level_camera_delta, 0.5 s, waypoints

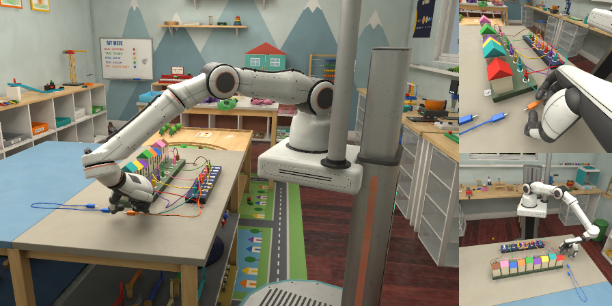R -330 550 1201, -29 89 36, 78 0 63, 17, tips 25 39 155, 24 94 157, 9 62 106, -14 57 94, -31 55 84. Base. Camera 1338, 0 28 96, 100 -2 0

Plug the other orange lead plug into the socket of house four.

R504502510500498500498t500501499i501499500m500500500r500500501l500500500 B500500500
